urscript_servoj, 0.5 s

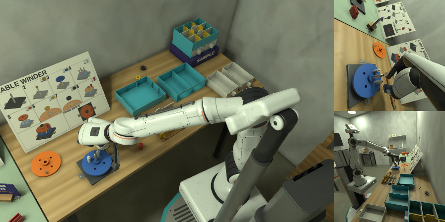R joints -60 3 116 -56 32 27, 426 456 870, 33 -16 -93, 59 81 7, 8, tips 21 46 176, 22 88 178, 9 61 102, -14 58 92, -30 56 83. Torso joints 334. Base. Camera -264 582 1913, 54 -35 -77, -47 -88 7
servoj([-1.0409, 0.0504, 2.0227, -0.9754, 0.5667, 0.4755])
rq_move(241)
set_thumb([0.021, 0.046, 0.176])
set_index([0.022, 0.088, 0.178])
set_middle([0.009, 0.061, 0.102])
set_ring([-0.014, 0.058, 0.092])
set_little([-0.030, 0.056, 0.083])
set_torso([0.334])
set_base([0.000, 0.000, 0.0000])

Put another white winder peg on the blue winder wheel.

servoj([-0.8612, 0.1764, 1.8752, -0.7712, 0.4838, 0.2162])
rq_move(240)
set_thumb([0.020, 0.046, 0.176])
set_index([0.022, 0.087, 0.178])
set_middle([0.009, 0.062, 0.105])
set_ring([-0.014, 0.057, 0.094])
set_little([-0.030, 0.056, 0.085])
set_base([0.000, 0.000, 0.0001])
